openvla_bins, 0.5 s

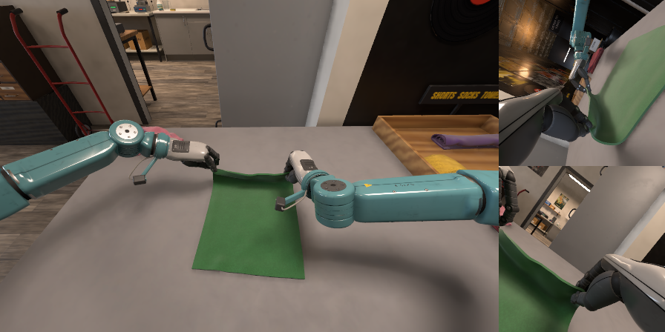R 113 21 559, -12 30 95, 2 -95 30, 0, tips 15 38 125, 21 49 125, 5 46 125. L -104 3 565, 42 39 82, -91 24 35, 0, tips 13 -45 123, 22 -48 125, 4 -44 124. Base. Head 0 43. Camera 1283, 0 -73 -68

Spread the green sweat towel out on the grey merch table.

129 130 159 161 128 128 0 128 128 128 128 128 128 128 128 128 129 130 160 144 121 130 0 128 128 128 128 128 128 128 128 128 128 128 128 128 128
